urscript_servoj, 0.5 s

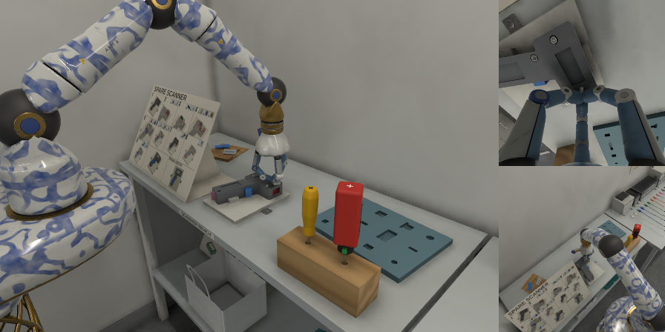R joints 2 51 -15 87 18 44 29, 576 -108 857, 0 1 -100, 60 -80 -1, 0, tips 0 -6 133, 8 3 134, -8 5 134. Torso joints 575. Base. Camera -13 -743 1303, 57 71 -42, 77 -64 -5
servoj([0.0385, 0.8920, -0.2583, 1.5256, 0.3130, 0.7664, 0.4996])
rq_move(255)
set_thumb([0.000, -0.006, 0.133])
set_index([0.008, 0.003, 0.134])
set_middle([-0.008, 0.005, 0.134])
set_torso([0.575])
set_base([0.000, 0.000, 0.0000])

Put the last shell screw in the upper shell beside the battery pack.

servoj([0.0409, 0.9051, -0.2548, 1.5224, 0.3160, 0.7549, 0.4976])
set_thumb([0.000, -0.002, 0.130])
set_index([0.002, 0.001, 0.130])
set_middle([-0.002, 0.002, 0.130])
